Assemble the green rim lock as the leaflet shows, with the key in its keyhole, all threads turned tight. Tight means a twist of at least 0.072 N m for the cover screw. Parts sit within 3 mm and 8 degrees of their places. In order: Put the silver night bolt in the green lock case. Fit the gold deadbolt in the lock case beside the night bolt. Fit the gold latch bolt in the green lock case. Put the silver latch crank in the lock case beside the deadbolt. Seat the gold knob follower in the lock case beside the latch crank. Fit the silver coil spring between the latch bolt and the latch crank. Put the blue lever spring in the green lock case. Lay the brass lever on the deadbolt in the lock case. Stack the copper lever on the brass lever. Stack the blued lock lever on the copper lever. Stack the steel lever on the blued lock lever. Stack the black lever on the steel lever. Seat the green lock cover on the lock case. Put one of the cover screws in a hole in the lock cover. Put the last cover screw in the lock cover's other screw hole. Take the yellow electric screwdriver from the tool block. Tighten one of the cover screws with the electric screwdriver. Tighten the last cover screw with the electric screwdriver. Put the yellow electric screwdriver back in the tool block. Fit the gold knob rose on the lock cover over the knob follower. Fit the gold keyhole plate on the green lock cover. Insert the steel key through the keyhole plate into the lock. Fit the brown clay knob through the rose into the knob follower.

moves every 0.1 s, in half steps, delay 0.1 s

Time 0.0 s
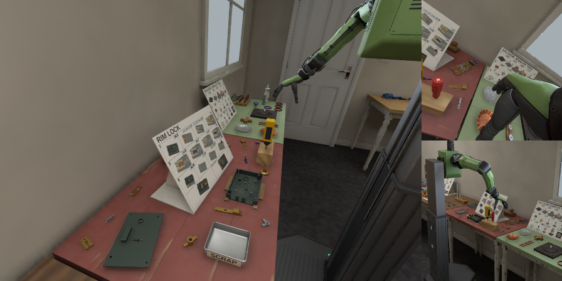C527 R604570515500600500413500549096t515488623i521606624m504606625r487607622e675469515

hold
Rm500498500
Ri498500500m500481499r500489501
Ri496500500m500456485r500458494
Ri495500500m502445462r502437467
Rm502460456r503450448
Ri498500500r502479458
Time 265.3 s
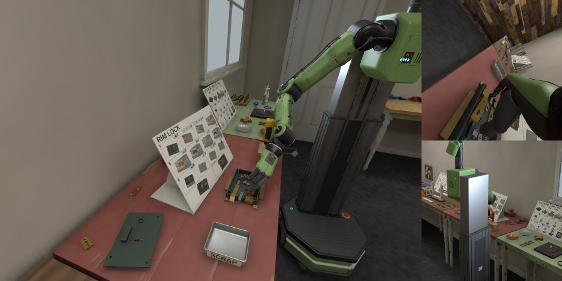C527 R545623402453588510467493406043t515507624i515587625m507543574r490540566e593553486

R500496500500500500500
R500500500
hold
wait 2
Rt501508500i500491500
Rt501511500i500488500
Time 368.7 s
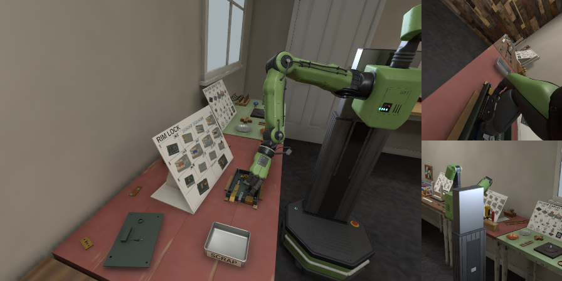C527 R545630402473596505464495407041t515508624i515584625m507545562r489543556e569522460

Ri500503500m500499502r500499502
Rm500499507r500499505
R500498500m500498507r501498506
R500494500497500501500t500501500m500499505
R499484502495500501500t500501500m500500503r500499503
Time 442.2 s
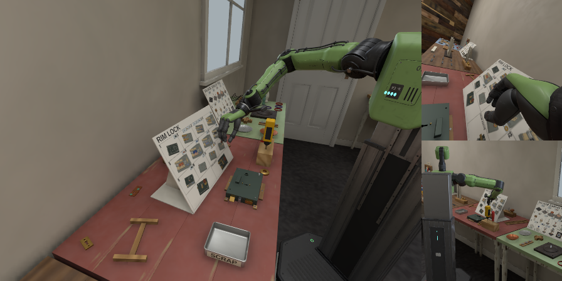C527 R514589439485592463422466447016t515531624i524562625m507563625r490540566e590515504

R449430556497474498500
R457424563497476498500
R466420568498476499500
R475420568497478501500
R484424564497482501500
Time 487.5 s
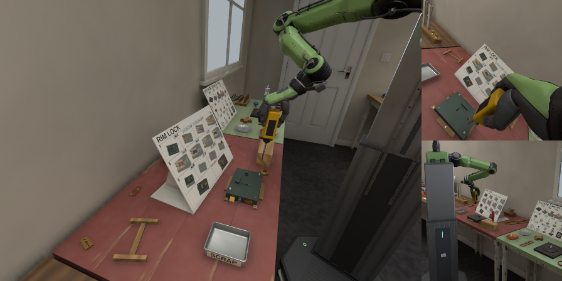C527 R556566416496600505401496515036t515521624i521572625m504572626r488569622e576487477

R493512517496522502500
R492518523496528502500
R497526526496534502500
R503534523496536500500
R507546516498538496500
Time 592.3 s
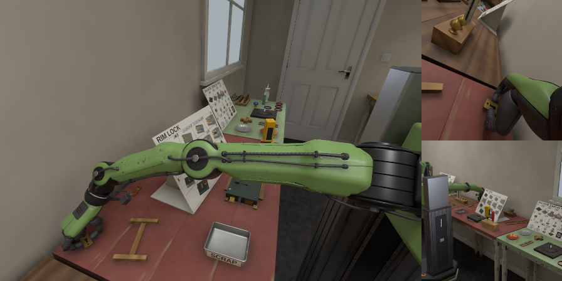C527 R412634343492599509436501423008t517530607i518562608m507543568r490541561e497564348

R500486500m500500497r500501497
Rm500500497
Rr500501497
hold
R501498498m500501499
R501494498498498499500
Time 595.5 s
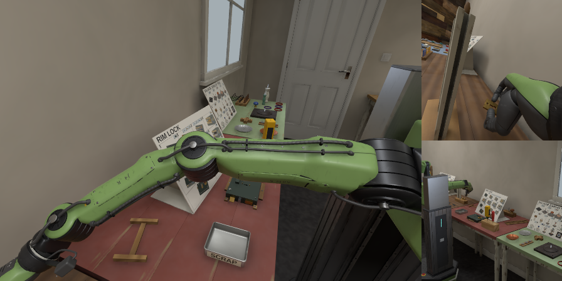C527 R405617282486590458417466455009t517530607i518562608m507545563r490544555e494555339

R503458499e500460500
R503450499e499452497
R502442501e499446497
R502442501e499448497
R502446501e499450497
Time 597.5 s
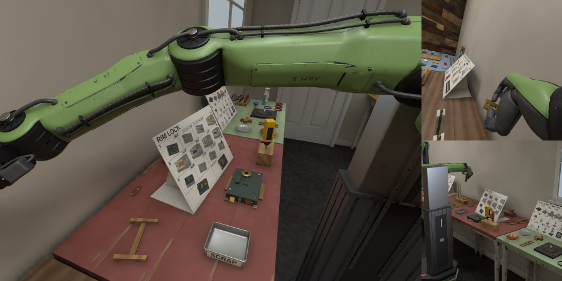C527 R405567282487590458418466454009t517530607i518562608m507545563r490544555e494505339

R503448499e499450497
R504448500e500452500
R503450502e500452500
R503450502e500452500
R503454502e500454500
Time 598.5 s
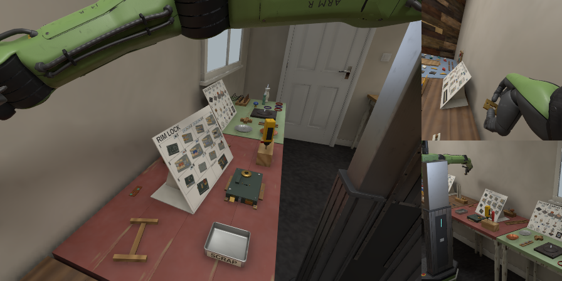C527 R406547282486590458417466455009t517530607i518562608m507545563r490544555e494486340

hold
hold
hold
B499500499
B494500497
B485500494
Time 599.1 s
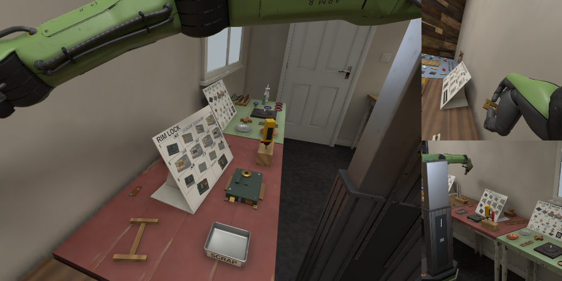C527 R406547283486590458417466455009t517530607i518562608m507545563r490544555e494486341

B475500490
B465500486
B456501482
B449501479
R501496505 B442501477
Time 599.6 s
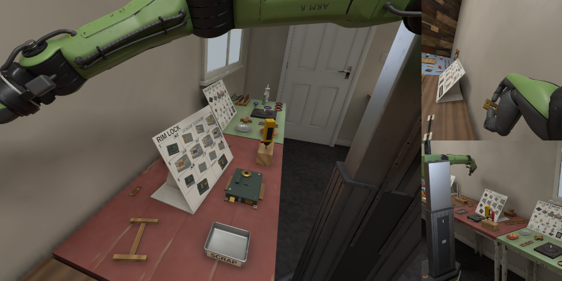C527 R408547308484590459415466459009t517530607i518562608m507545563r490544555e501486365

R501498503 B436501475
B431502472
B428502470
R502496504 B427502471
B426502471
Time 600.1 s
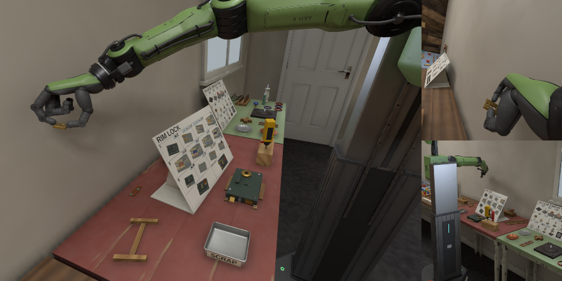C527 R418547361480590461412466467009t517530607i518562608m507545563r490544555e516486410

B427502471
B430502472
B434502474
B439502476
B444501479
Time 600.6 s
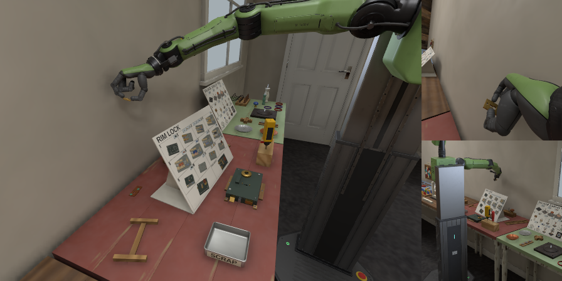C527 R435547416476590463409466476009t517530607i518562608m507545563r490544555e536486453

B452501482
R500500493 B460501484
B470501487
B479500492
B489500497
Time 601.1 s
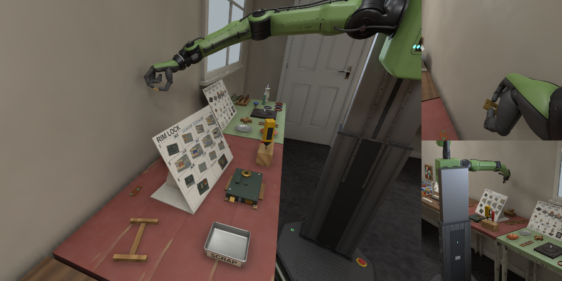C527 R447547447474590464408466482009t517530607i518562608m507545563r490544555e548486476

hold
hold
hold
hold
hold
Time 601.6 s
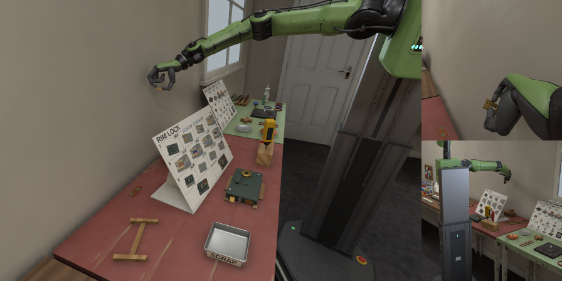C527 R447547448474590464408466482009t517530607i518562608m507545563r490544555e549486477

hold
hold
hold
R503516483498508503500
R505530466494516506500
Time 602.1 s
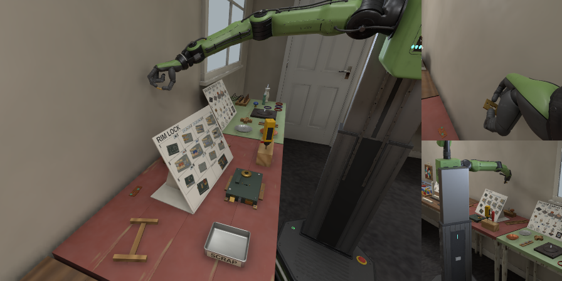C527 R447548448473589464408465484009t517530607i518562608m507545563r490544555e549486477

R513542450492522507500t499506497i501493496
R517542443492526507500t499505498i501493497
R524540438490530506500
R532534440488534505500t500506497i501492496
R540526447486536504500t501508496i502492496
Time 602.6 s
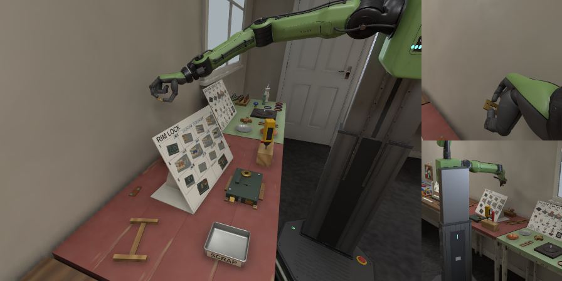C527 R451557435461585465408461506009t516530607i518562608m507545563r490544555e552495480

R544524451487536502500t501509495i502491495
R545520457487536499500t501510495i502490495
R547520462486538497500t501511494i502489494
R547518470487538495500t501512494i502488494
R550518473486538492500
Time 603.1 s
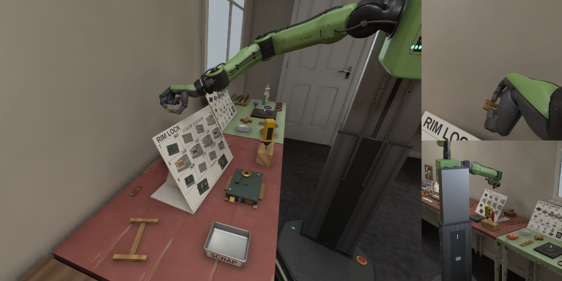C527 R464563424450581470417465543009t516530607i519562608m507545563r490544555e557511479

R550516478486536492500
R551520483485536489500t501510495i501490495
R552522486486536488500t501509495i501491495
R551524488486536488500t501508496i501492496
R551526488487534486500t501509495i501491495
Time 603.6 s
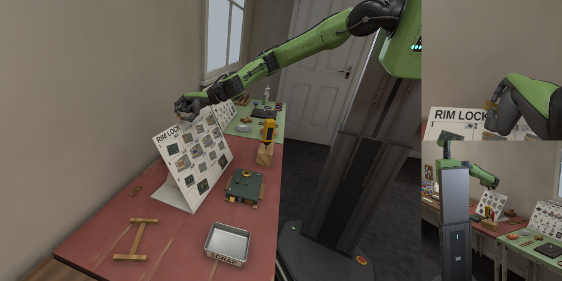C527 R475568420449582476431477569009t516530607i518562608m507545563r490544555e561525473

R551530488486534485500t501505497i501494497
R553534489487534483500
R553538489488534484500
R553540489489534482500
R554544487489534482500
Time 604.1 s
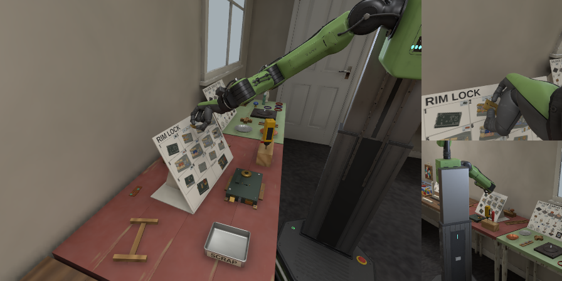C527 R490577417454587482456496590009t517530607i518562608m507545563r490544555e566537463

R555548485490534481500
R557552484490534481500
R558554483493534480500
R561556482494534478500
R562560480496534479500
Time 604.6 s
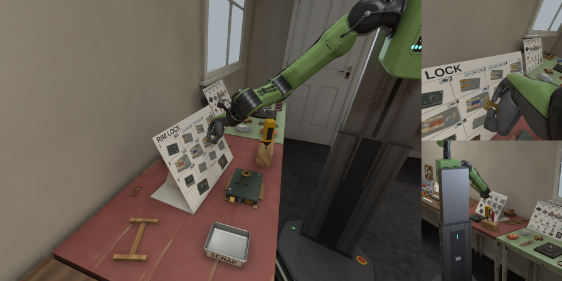C527 R505591413465593488485507599009t517530607i518562608m507545563r490544555e572547451

R566564478498534480500
R570568478499534478500
R573572477501532478500
R575572478503530479500
R574568480506528481500
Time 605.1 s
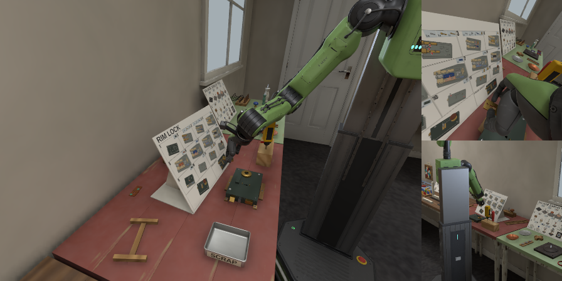C527 R524609409480598496516507599009t517530607i518562608m507545563r490544555e580554437

R562556485506522485500t500506497
R547542490504516489500
R526524494
R509508496501504498500
hold
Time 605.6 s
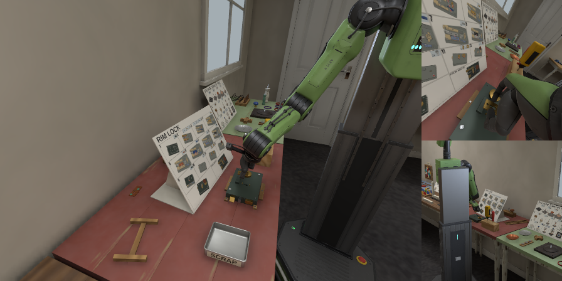C527 R534618407488599502528502596009t517530607i518562608m507545563r490544555e583556431

hold
R508506498500504500500
R518514497502508501500
R523530497500510500500
R520544498500510500500
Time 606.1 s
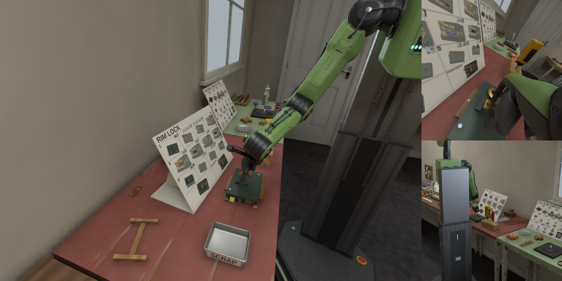C527 R536620406488599503532501595009t517530607i518562608m507545563r490544555e585556430

R512544495498508499500
R505534496t501506497
R498522499498500499500t501507496i501492496
R500512500t501506497i501494497
hold
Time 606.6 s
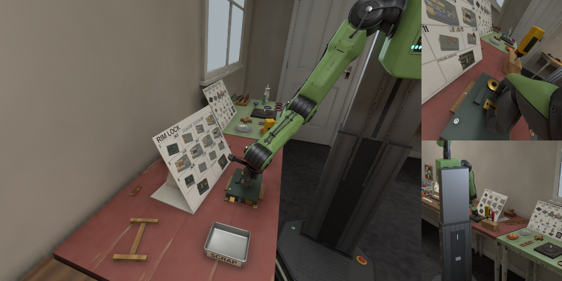C527 R538629406489599503536502593009t518530607i518562608m507545563r490544555e585556426

hold
R500500500
hold
hold
R500500500
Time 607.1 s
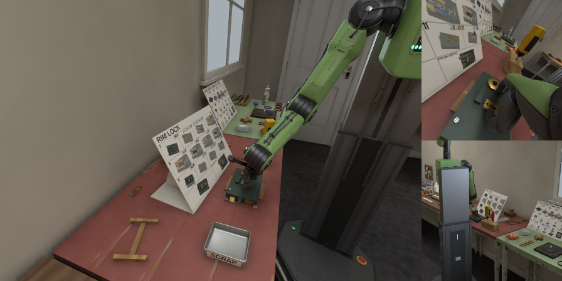C527 R538629406489599502536502593009t518530607i518562608m507545563r490544555e585556426

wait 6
R499500502500498500500
R496498502498496499500
R496496502498494499500
R496496502
hold
hold
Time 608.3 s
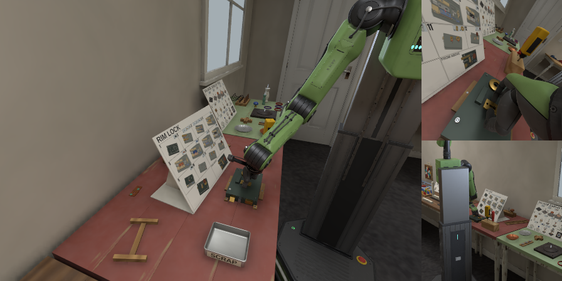C527 R538629406489599501533502594009t518530607i518562608m507545563r490544555e585556427

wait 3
R501500498500498500500
hold
R503502499
R502502501
R502502501
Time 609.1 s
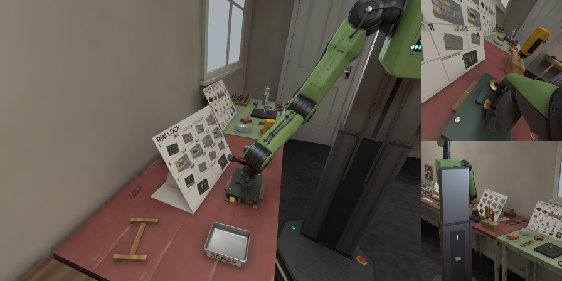C527 R538629406490599501532503595009t518530607i518562608m507545563r490544555e585556428

R502502501499500502500
R502502501
R502502501
hold
hold
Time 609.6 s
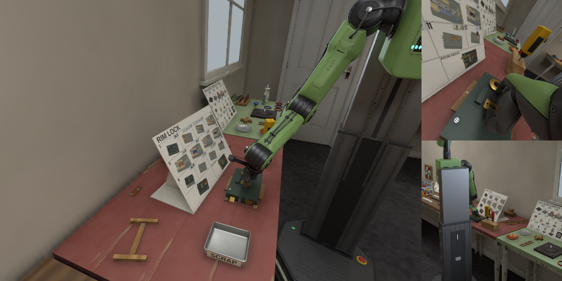C527 R538630407489599500532503595009t518530607i518562608m507545563r490544555e586557428

R501502498
hold
R498502499
hold
hold
R500500500
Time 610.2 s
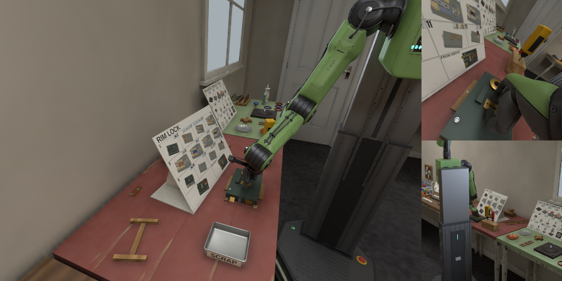C527 R538630406489599500532503595009t518530607i518562608m507545563r490544555e586557428

R500502500
hold
R501502498
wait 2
R500500500500498500500
hold
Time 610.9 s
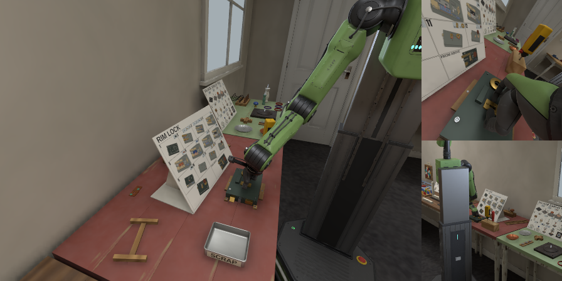C527 R538631406489599500532503595009t518530607i518562608m507545563r490544555e586557428

hold
Rt499504498i500495498
Rt500501499i500498499
Rt500499500i500501500
Rt500497500i500502500
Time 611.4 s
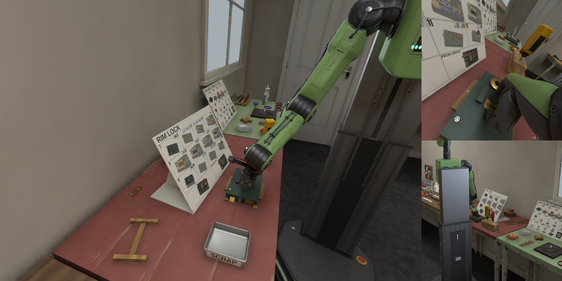C527 R538631406489599500532504595009t518530607i518562608m507545563r490544555e586557428

Rt500496501i500504500
Rt500497500i500505500m500499504r500498503
Rm500499506r500497506
Rt500500499m500500506r500498507
Ri499500499m500500506r500498506
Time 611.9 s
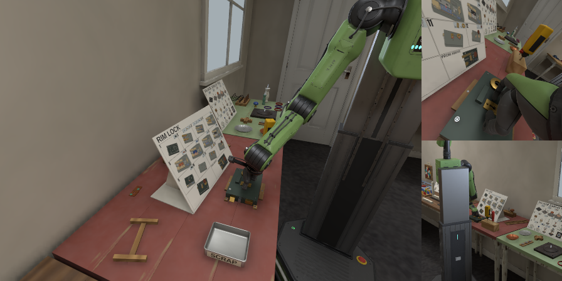C527 R538631406489599500532504595015t518526607i518568608m507545569r490541562e586557428

R501496498m500499505r500499505
R501490498m500499504
R500482500502500501500
R500474500
R500470500502500501500
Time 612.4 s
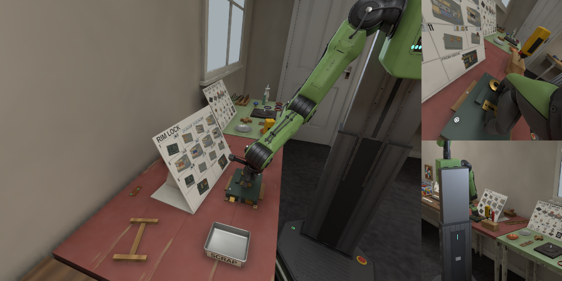C527 R538627406489599501532503595014t518526607i517567607m507543574r490540566e586557429

R502470501502500501500m500500501
R502480501
hold
hold
hold
hold
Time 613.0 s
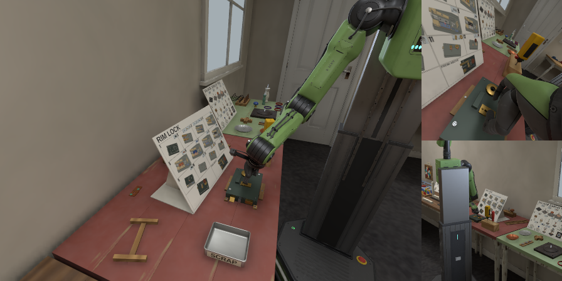C527 R538623406488599502531502595014t518526607i517567607m507543574r490540566e586557430

Rt500499501i500501503
Rt500494508i500509511m499501511
Rt500482516i502523517m498511532
Rt501472516i502532513m499539547
Rt498470508i505527505m501559537
R500498500i506513499m502544517
